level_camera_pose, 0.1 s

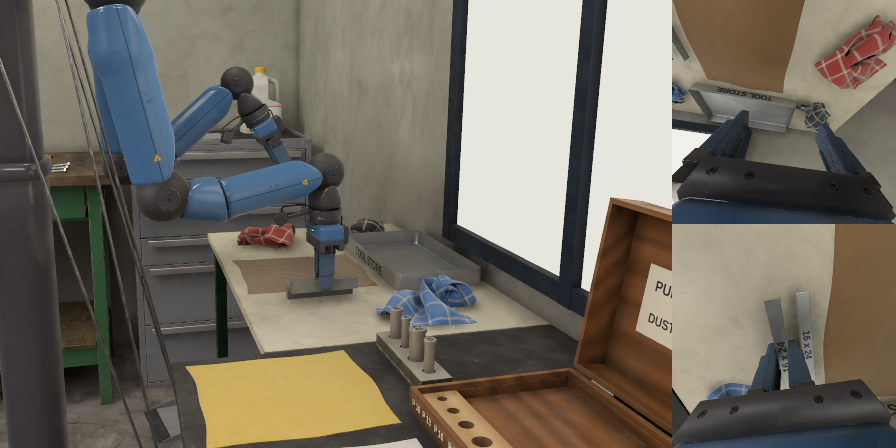R -18 448 1419, 0 100 0, -33 0 94, 16. L -118 261 1729, 48 87 14, -28 0 96, 94. Base. Camera 1289, 0 23 97, 100 -1 0
R495612605500600500467500594016 L471565682548587514472500596094 B500500500

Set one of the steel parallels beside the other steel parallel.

R495613605500600500467500595000 L470565682
